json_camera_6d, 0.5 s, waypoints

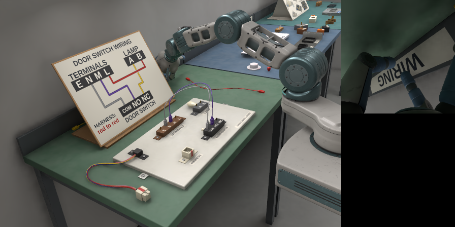R -39 -196 1546, -25 29 93, -61 -79 8, 20, tips 0 -19 158, 124 0 138, 0 20 158, -124 0 138. Base. Camera 601, -8 -88 -47
{"arm": {"position": [-0.039, -0.196, 1.546], "rotation": [-0.756, 0.540, -0.369, -0.606, -0.791, 0.084], "gripper": 0.020, "thumb": [0.000, -0.019, 0.158], "index": [0.124, 0.000, 0.138], "middle": [0.000, 0.020, 0.158], "ring": [-0.124, 0.000, 0.138]}, "base": [0.000, 0.000, 0.000]}

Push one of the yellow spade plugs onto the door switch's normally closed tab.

{"arm": {"position": [-0.043, -0.185, 1.552], "rotation": [-0.757, 0.539, -0.369, -0.605, -0.792, 0.082], "gripper": 0.020, "thumb": [0.000, -0.019, 0.158], "index": [0.124, 0.000, 0.138], "middle": [0.000, 0.020, 0.158], "ring": [-0.125, 0.000, 0.138]}, "base": [0.000, 0.000, 0.000]}
